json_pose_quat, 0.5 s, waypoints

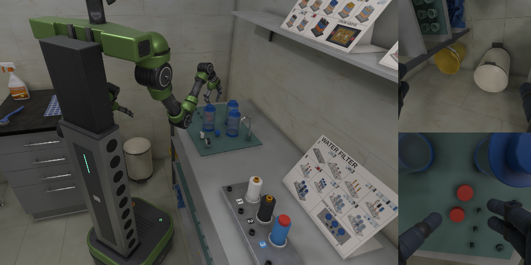R 624 -251 169, -1 -1 -100, -88 47 1, 53, tips 0 -35 145, 12 34 147, -12 34 146. L 301 256 36, 40 -17 -90, -51 78 -37, 126, tips 0 75 145, 12 -74 147, -12 -74 147. Base. Camera -690 -847 883, 74 38 -56, 48 -87 4
{"right": {"position": [0.624, -0.251, 0.169], "rotation": [0.006, 0.514, -0.858, 0.001], "gripper": 0.053, "thumb": [0.000, -0.035, 0.145], "index": [0.012, 0.034, 0.147], "middle": [-0.012, 0.034, 0.146]}, "left": {"position": [0.301, 0.256, 0.036], "rotation": [0.171, -0.300, 0.927, -0.146], "gripper": 0.126, "thumb": [0.000, 0.075, 0.145], "index": [0.012, -0.074, 0.147], "middle": [-0.012, -0.074, 0.147]}, "base": [0.000, 0.000, 0.000]}

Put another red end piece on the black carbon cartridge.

{"right": {"position": [0.630, -0.240, 0.038], "rotation": [0.001, 0.529, -0.848, 0.000], "thumb": [0.000, -0.036, 0.145], "index": [0.012, 0.035, 0.147], "middle": [-0.012, 0.035, 0.146]}, "left": {"rotation": [0.172, -0.300, 0.927, -0.146]}}
